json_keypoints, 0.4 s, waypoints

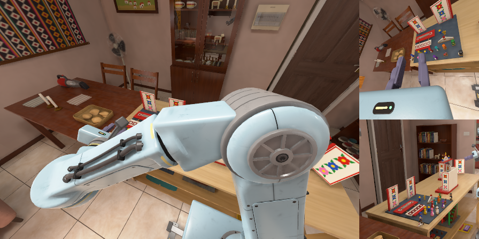R 192 499 412, 89 32 -33, 17 -90 -41, 29. Base. Head 22 43. Camera 17 215 718, 68 27 -69, 37 -93 0
{"arm": {"points": [85.4, 459.9, 452.1, 187.6, 520.5, 422.4, 196.0, 476.8, 402.4]}, "base": [0.0, 0.0, 0.000], "head": [0.381, 0.755]}

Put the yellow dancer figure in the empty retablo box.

{"arm": {"points": [203.8, 513.0, 425.9, 279.9, 601.8, 389.6, 306.2, 561.8, 379.9]}}
